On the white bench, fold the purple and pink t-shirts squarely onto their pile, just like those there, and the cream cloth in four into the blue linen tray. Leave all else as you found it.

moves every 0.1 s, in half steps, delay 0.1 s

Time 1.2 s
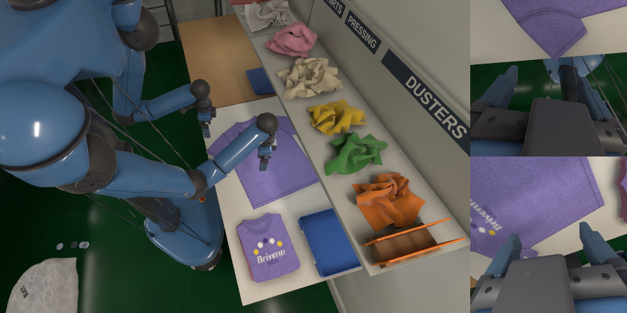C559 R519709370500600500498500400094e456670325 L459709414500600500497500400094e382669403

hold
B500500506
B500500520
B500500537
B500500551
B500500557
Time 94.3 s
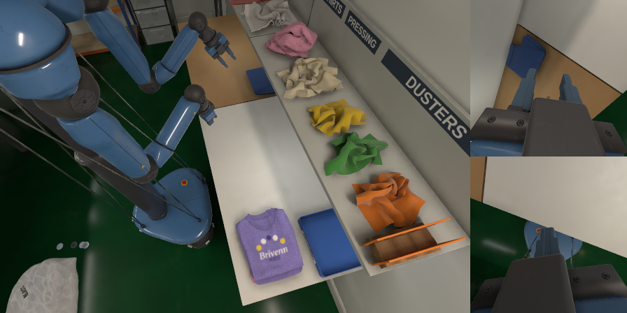C559 R463704417511597523570509429000e413668339 L487671481551585513426551456040e399667447

L526462488525522490504
L524464487523522489500
L524466487525524492500
L522464487525524492500
L519464488525522492500
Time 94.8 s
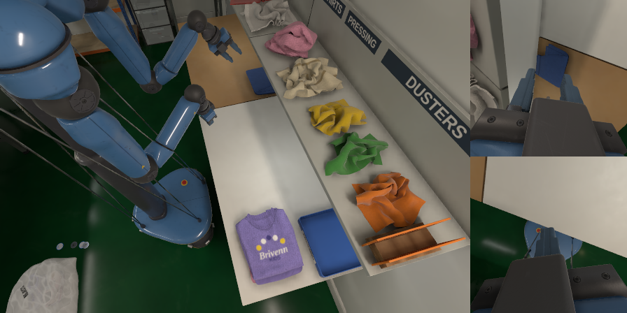C559 R462704417511597523570509429000e413668339 L494661478562576519424564487044e401667446

L519464488525522492500
L519464488525524492503
L519464488525524492500
L519464488523522491500
L517462490523522491500
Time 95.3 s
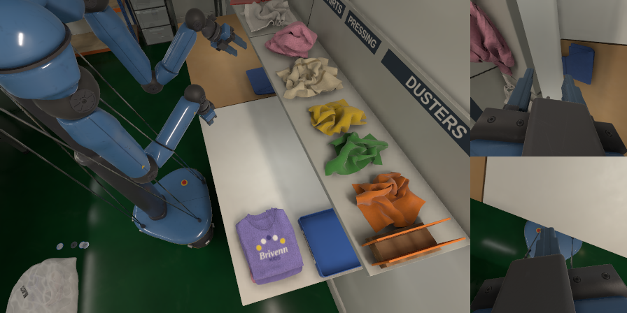C559 R462704417511597523570509429000e413668339 L500651474572566521430569520047e402667445

L517462490525524492500
L517462490525524492500
L516462492525522492504
L516460492527520490500
L516458492529518491506
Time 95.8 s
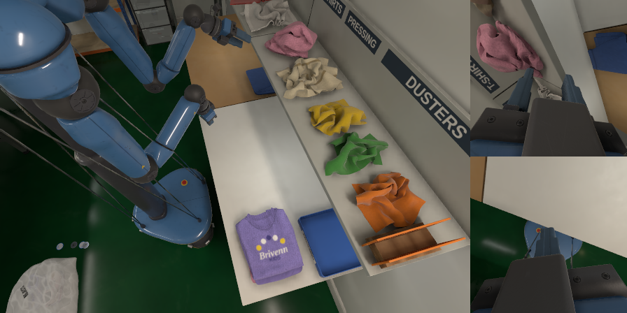C559 R462704417511597523570509429000e413668339 L505641472581555519444566550047e404667446

L516456492531514493500
L516456492531512493508
L516456494531512493500
L516456494531514491500
L516454496531514491500
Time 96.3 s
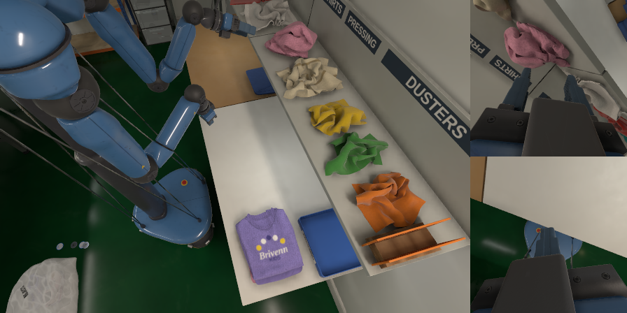C559 R463704417511597523570509429000e413668339 L509629469588543521457551575055e409665446

L514454495531512493504
L512456495529512493500
L509462496524510494500
L509470498520508495500
L507478498514506495500
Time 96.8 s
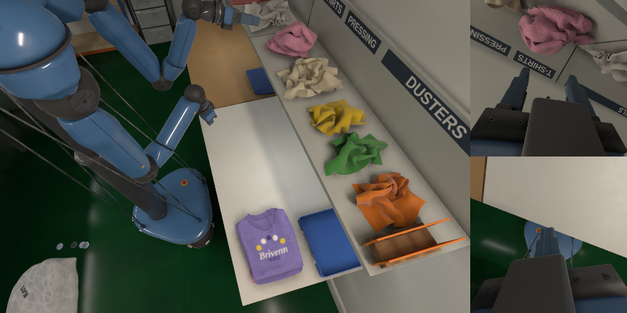C559 R463704417511597523570509429000e413668339 L513618468593532520469532590059e414664447

L502488499507502498500
hold
hold
hold
L505508520499500506500
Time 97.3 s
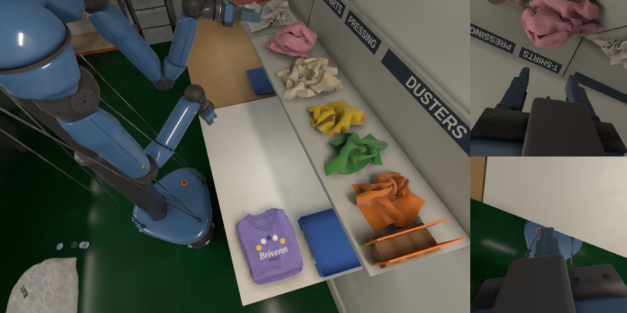C559 R463704417511597523570509429000e413668339 L514614468594527520473525593059e415664447

L511518540497500512495
L520528559494500515500
L530540569491500518492
L535544566493498521500
L539546557492498523500
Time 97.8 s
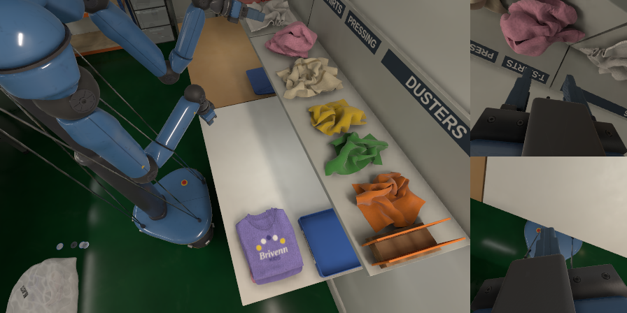C559 R462704417511597523570509429000e413668339 L520621481589541519469525592051e420661453

L542550546492498523500
L547552536493498521500
L547550526493498519500
L544546521496498517500
L535538515497500514500
